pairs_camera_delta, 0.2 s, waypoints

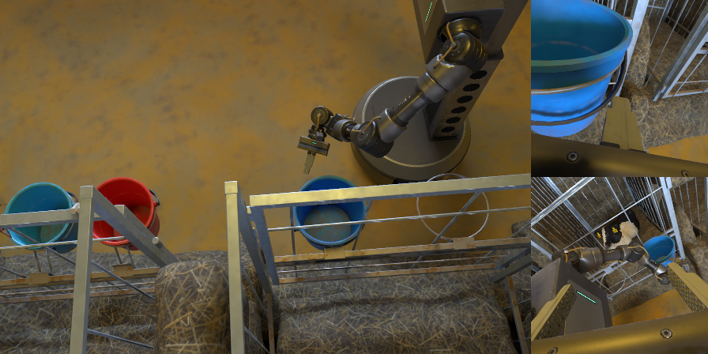R 306 -719 1578, 7 100 5, -93 4 37, 110. L 154 -24 2018, -27 96 7, -94 -28 18, 0. Camera 2560, -7 -36 -93

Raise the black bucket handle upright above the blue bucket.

R: position x=+0 y=+0 z=+0 | L: position x=+5 y=+24 z=+52 rotation rx=-1.6 ry=-0.9 rz=-0.1 grip=+1
